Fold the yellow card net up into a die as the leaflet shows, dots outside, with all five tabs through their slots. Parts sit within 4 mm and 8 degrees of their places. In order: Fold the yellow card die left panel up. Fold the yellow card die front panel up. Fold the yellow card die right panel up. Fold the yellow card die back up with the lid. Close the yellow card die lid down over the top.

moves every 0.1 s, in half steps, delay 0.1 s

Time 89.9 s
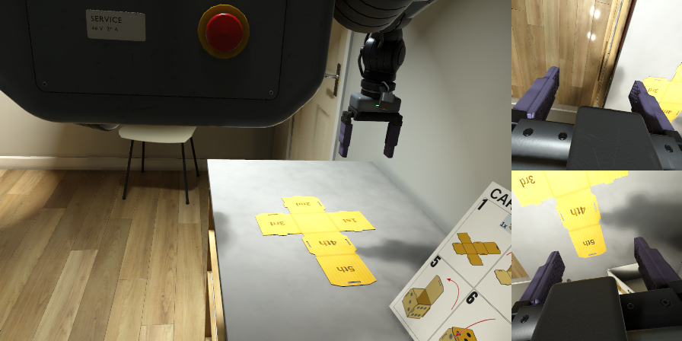C522 R568578476500600500599500515094e607460434 L461576521500600500599500515094e435547439

hold
R500496500 L500496500
R500486500e500486500 L500486500e500486500
R500472500e499472501 L500472500e500470500
R499460501e500460500 L501460501e500460500
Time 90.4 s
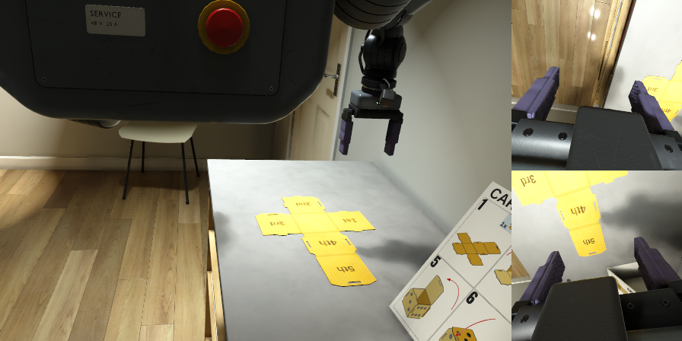C522 R568574476500600500599500515094e607457434 L461572521500600500599500515094e435544439

R500452500e502456496 L500452500e501458501
R500450500e500456494 L500450500e500458503
R500460500e501462499 L500460500e499462501
R500464500e500464500 L499464499e500462500
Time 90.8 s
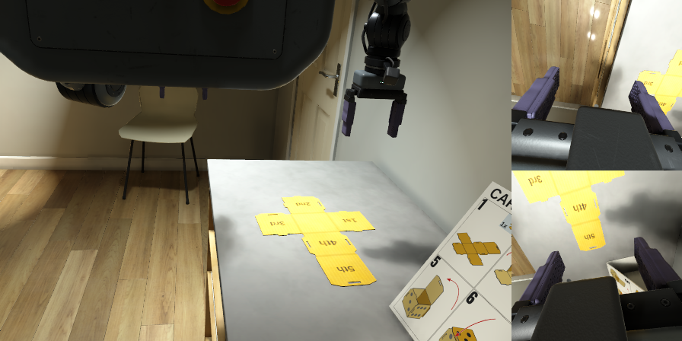C522 R568564476500600500599500515094e607448433 L461562521500600500599500515094e435535440

R500462500e500460500 L499462499e501460499
R500460500e499458501 L501462501e500460500
R500462500e500460500 L501462501e500460500
R500462500e500462500 L500460500e500462500
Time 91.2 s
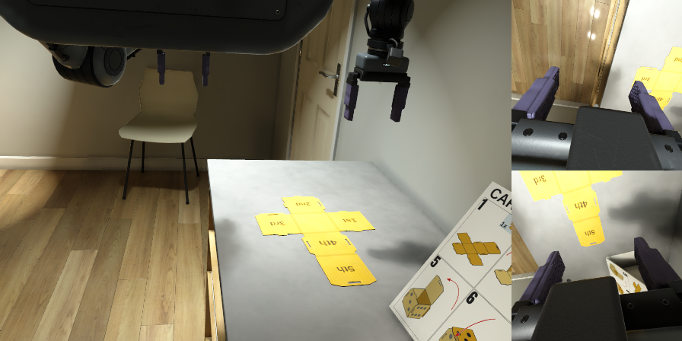C522 R568556476500600500599500515094e607441433 L461554521500600500599500515094e435528439

R500462500e500462500 L499462499e500462500
R500462500e500462500 L500464500e499462499
R500462500e500462500 L500462500e500462500
R500466500e500464503 L500466500e500462500
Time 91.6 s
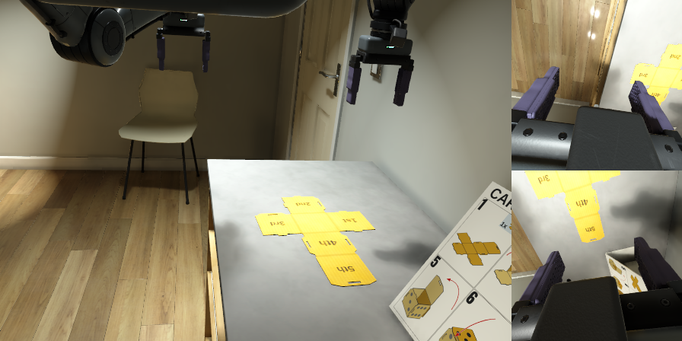C522 R568546476500600500599500515094e607430433 L461545521500600500599500515094e435517439

R500478500e498470507 L500476500e500466497
R500492500
hold
hold
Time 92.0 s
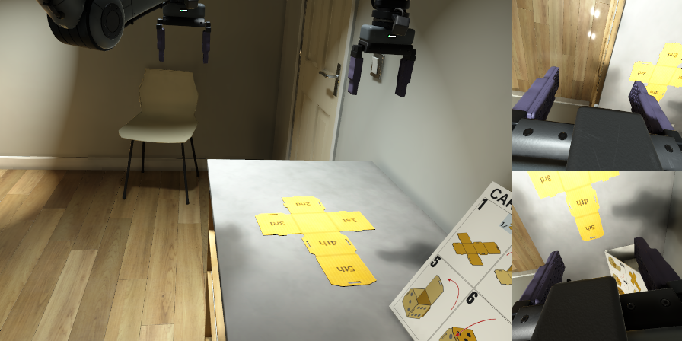C522 R568544476500600500599500515094e607426434 L461542521500600500599500515094e434513439

hold
R500498500
hold
R501500501
R501500504501500501500
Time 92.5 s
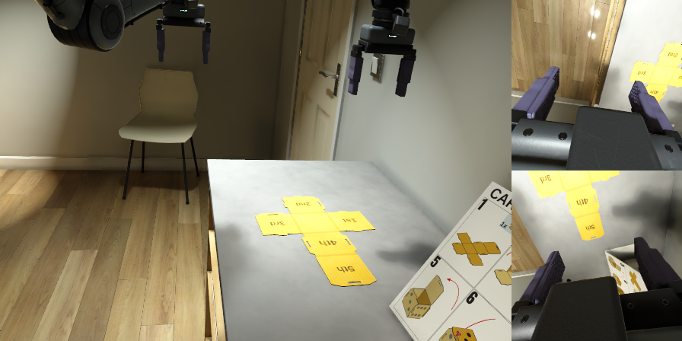C522 R568544476500600500599500515094e607426434 L461542521500600500599500515094e434513439

R501502507503498503500
R504504513506498503500e514518489
R505506517507498504500e519526485
R505508520508498506500e520528481
